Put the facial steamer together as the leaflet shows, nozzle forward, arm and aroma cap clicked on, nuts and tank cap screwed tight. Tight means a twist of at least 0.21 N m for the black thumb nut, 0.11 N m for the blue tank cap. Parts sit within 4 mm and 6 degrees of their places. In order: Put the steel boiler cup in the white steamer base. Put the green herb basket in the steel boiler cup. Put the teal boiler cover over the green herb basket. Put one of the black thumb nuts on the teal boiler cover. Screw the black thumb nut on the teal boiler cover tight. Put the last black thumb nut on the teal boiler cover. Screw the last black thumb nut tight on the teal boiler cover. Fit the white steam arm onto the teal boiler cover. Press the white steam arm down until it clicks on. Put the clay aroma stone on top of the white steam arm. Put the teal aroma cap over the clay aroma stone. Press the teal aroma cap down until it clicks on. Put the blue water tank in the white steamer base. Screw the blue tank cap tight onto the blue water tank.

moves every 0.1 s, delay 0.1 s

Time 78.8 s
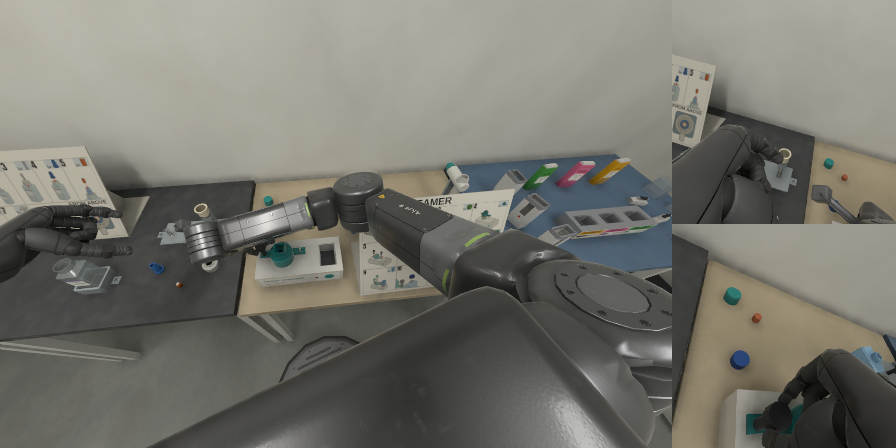C554 R446641331500600500522500598016t516526625i515569626m507545563r491542556l478542550e517582327 L407580303556570544562500422054t516500625i515407626m506456574r490460566l478461559e373558187 E477554

R501499500500446500500t500497500i500502500m500500501r500500501l500500501e539479525
R501499499499444500500t500498500i500501500m500499505r500499504l500498503
R501499499499444500500i500499500m500500506l501497504e540478519
R502499499499444500500t499500500m499500506r499499507l500499504
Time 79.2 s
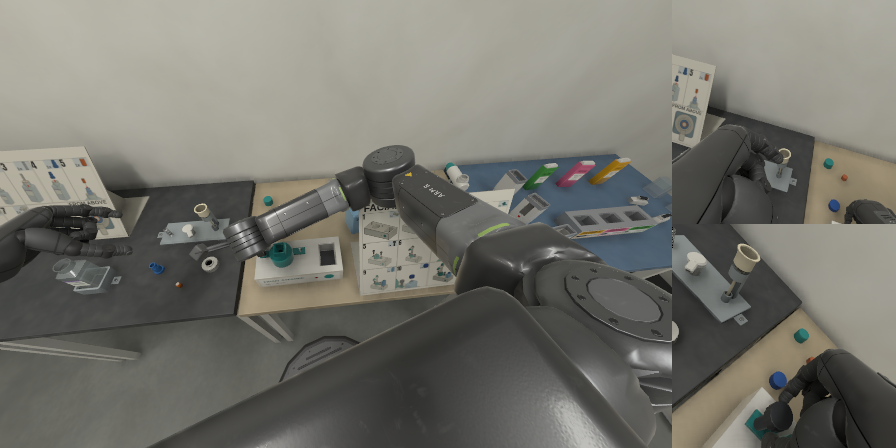C554 R446641331501600500456500590019t516524625i515571626m507544566r491541559l478541553e528576334 L407580303556570544562500422054t516500625i515407626m506456574r490460566l478461559e373558187 E477554

R501499500500444501500m499500505l501500503e532474513
R501499500499446501500m500499504r500499504l500500502
R501498500499454501500m500499503r500500502l500500502
R501498500499460501500r500500501l500500502e496466504
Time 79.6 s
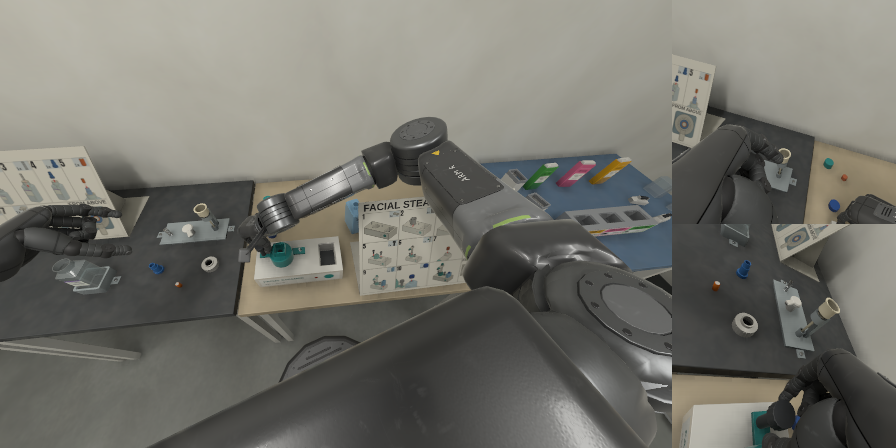C554 R446641330501600500404501527019t515523625i515571626m506543573r490540565l478540557e541562340 L407580303556570544562500422054t516500625i515407626m506456574r490460566l478461559e373557187 E477554

R500498500499467501500
R500498502500473501500
R500498502500476501500l501500501e499502500
R501499501500476500500e508527499
